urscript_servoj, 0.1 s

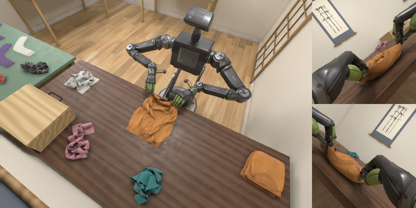R joints 48 62 -68 138 -10 -48 78, 463 -115 58, 63 30 -71, 65 30 70, 0, tips 15 41 124, 22 51 126, 5 42 123, -13 47 121, -27 49 109. L joints 73 54 -96 137 -16 -59 92, 465 71 59, 64 -30 -71, -64 31 -71, 0, tips 16 -40 125, 22 -53 126, 3 -48 126, -12 -47 122, -28 -49 109. Torso joints 243. Base. Camera 1047 191 886, -51 -23 -83, -48 88 5
servoj([0.8327, 1.0777, -1.1782, 2.4115, -0.1660, -0.8421, 1.3572]) # right
rq_move(255) # right
set_thumb([0.015, 0.041, 0.124]) # right
set_index([0.022, 0.051, 0.126]) # right
set_middle([0.005, 0.042, 0.123]) # right
set_ring([-0.013, 0.047, 0.121]) # right
set_little([-0.027, 0.049, 0.109]) # right
servoj([1.2822, 0.9366, -1.6820, 2.3887, -0.2736, -1.0294, 1.6085]) # left
rq_move(255) # left
set_thumb([0.016, -0.040, 0.125]) # left
set_index([0.022, -0.053, 0.126]) # left
set_middle([0.003, -0.048, 0.126]) # left
set_ring([-0.012, -0.047, 0.122]) # left
set_little([-0.028, -0.049, 0.109]) # left
set_torso([0.243])
set_base([0.000, 0.000, 0.0000])

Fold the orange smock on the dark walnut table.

servoj([0.7647, 1.0794, -1.1702, 2.4066, -0.3089, -0.8176, 1.4258]) # right
rq_move(254) # right
set_thumb([0.021, 0.081, 0.099]) # right
set_index([0.019, 0.025, 0.113]) # right
set_middle([0.005, 0.035, 0.119]) # right
servoj([1.2307, 0.9447, -1.6823, 2.3864, -0.3802, -1.0272, 1.6437]) # left
set_thumb([0.021, -0.082, 0.099]) # left
set_index([0.018, -0.026, 0.112]) # left
set_middle([0.006, -0.035, 0.118]) # left
